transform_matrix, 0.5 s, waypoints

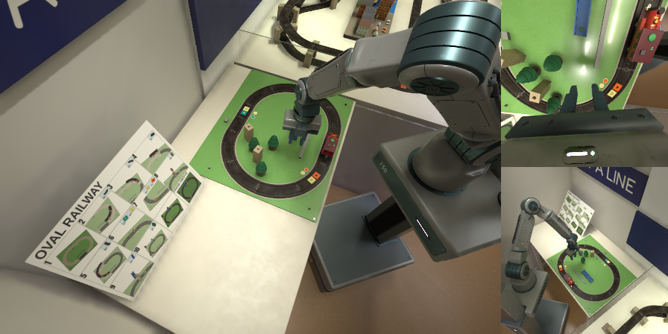R 382 -255 926, 1 1 -100, -89 45 0, 27. Base. Camera 689 192 1617, -16 -48 -86, -96 28 2
matrix: -0.449 -0.893 0.009 0.382 -0.893 0.450 0.007 -0.255 -0.010 -0.005 -1.000 0.926; gripper: 0.027
base: 0.000 0.000 0.000

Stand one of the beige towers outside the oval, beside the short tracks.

matrix: 0.186 -0.983 0.002 0.455 -0.983 -0.186 -0.002 -0.363 0.002 -0.002 -1.000 0.928
